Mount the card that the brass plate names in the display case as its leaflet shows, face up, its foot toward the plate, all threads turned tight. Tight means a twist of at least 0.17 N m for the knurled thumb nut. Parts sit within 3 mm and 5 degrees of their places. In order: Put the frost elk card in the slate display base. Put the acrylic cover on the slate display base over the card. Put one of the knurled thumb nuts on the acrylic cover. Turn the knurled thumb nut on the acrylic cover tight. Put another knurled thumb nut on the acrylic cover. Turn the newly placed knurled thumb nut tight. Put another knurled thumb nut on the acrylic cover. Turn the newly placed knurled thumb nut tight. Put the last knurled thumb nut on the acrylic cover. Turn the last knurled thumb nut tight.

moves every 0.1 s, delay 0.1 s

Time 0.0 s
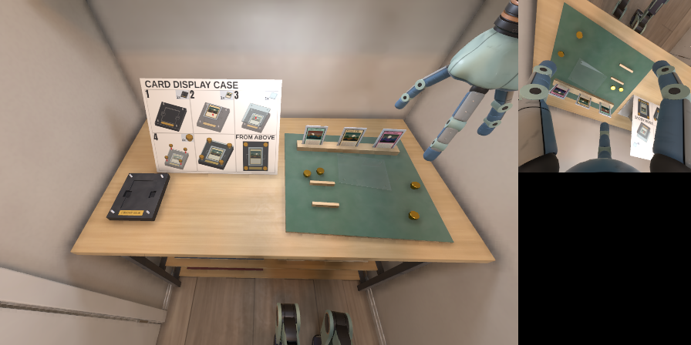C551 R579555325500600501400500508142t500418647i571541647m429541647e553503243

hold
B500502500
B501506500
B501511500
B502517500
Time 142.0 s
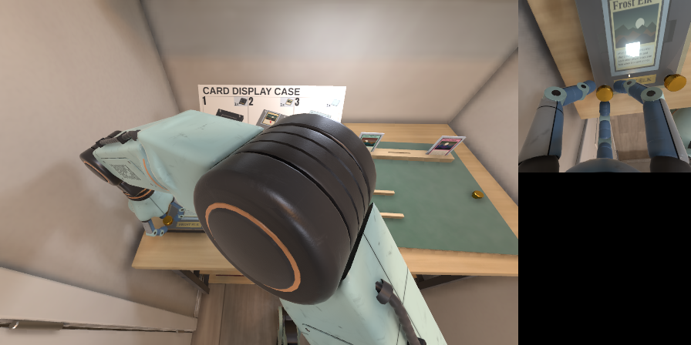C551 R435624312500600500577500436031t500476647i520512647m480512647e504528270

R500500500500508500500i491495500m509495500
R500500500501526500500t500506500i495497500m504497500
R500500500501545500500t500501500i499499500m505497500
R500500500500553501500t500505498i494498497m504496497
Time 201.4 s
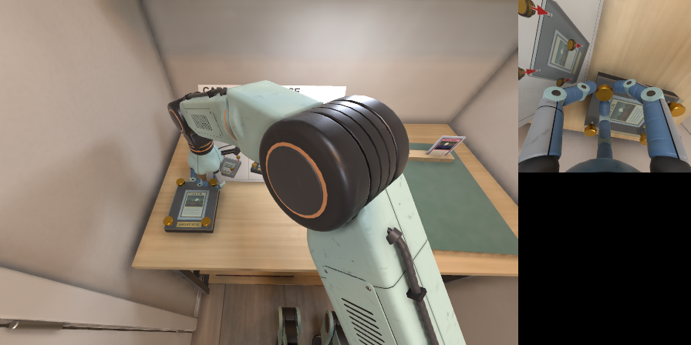C551 R462625344500600500486500401030t500477646i520512647m480512647e515531283

R500500500500449500500
R500500500500469500500
R500500500500489500500
hold
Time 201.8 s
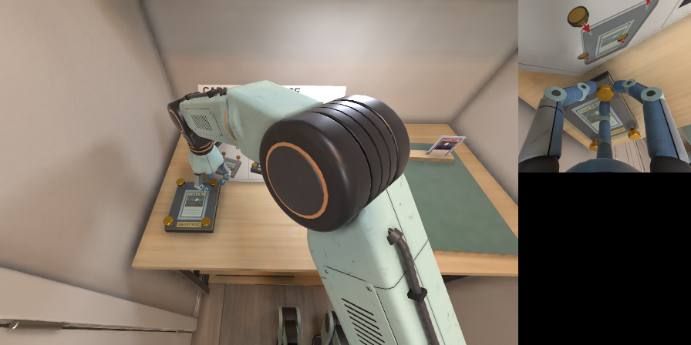C551 R462625344500600501551501414030t500477646i520512647m480512647e515531283

hold
R500500500500502500500t500506500i495497500m504497500
R500500500500507500500t500510500i491495500
R500500500500526500500t500505500i496497500m504497500
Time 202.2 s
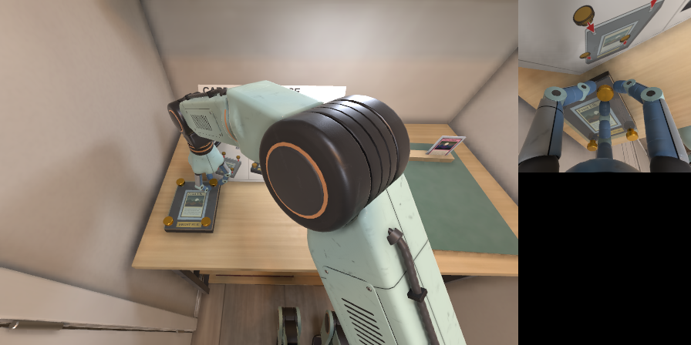C551 R462625344500600501552501415028t500478646i520511647m481511647e515531283

R500500500500545500500t500499500i500500499m505498500
R500500499500554500500t500503499i496498499m501500500
R500500499500554500500t500508497i491496496m505497497
R500500500501555500500t500512496i487493495m508493495
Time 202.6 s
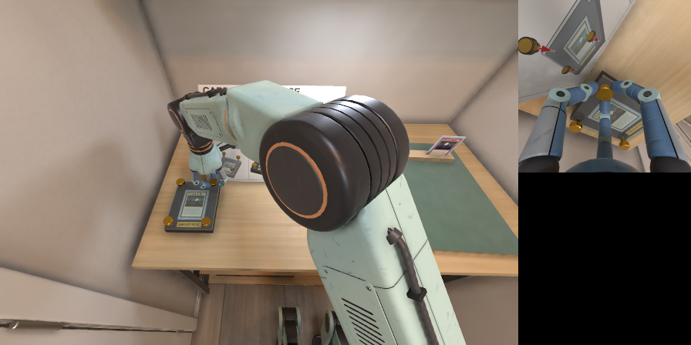C551 R462624344500600500496500400022t500480647i518509647m485510647e515531283

R500500500501556500500t500514494i485492493m511492493
R500500499500555501500
R500500500500555501500t500512494i487492493
R500500500500555500500
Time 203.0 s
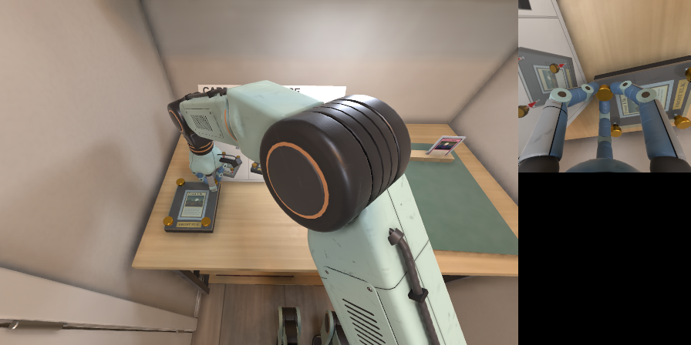C551 R462625344500600501423500436019t500482647i515509647m485509646e515531283

R499500499500555500500
R499500499500555500500
R500500499500555500500
R500500499501555500500
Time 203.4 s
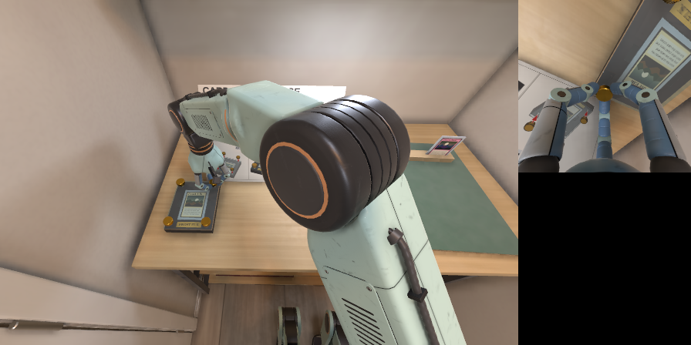C551 R462625344500600501401500515019t500482647i515509647m485509646e515531283

R500500500501555500500t500512495i489491494m511492494
R499500500500556500500
R499500500500555500500
R500500499501556500500
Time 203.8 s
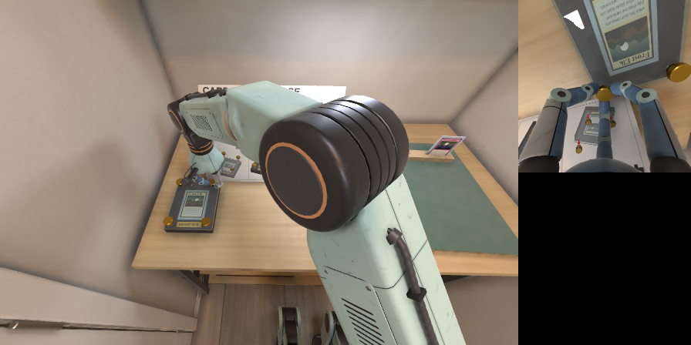C551 R462625345500600501445500583019t500482647i515509647m484509646e515531283

R500500499501555501500
R499500499500555501500
R499500500500555500500
R499500500500555500500
